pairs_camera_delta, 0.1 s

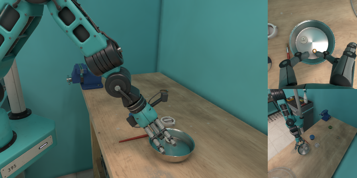R 86 147 617, 57 75 35, 19 29 -94, 13, tips 0 -15 108, 19 86 109, 0 13 110, -19 84 111. Camera 432, 3 -93 -37

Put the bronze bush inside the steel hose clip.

position x=-5 y=+8 z=-10 rotation rx=-0.3 ry=-0.6 rz=+2.2 grip=+1 thumb thumb_x=+0 thumb_y=+0 thumb_z=+0 index index_x=+0 index_y=+1 index_z=-1 middle middle_x=+0 middle_y=+0 middle_z=+0 ring ring_x=+0 ring_y=+3 ring_z=-3
